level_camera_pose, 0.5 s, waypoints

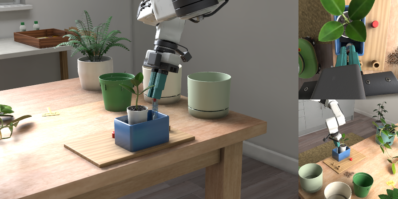R 11 380 1390, -24 94 -26, -74 0 67, 8. Camera 532, 0 27 96, 100 1 0
R503595598476594474426500567008

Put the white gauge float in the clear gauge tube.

R503595598477594474426500567027
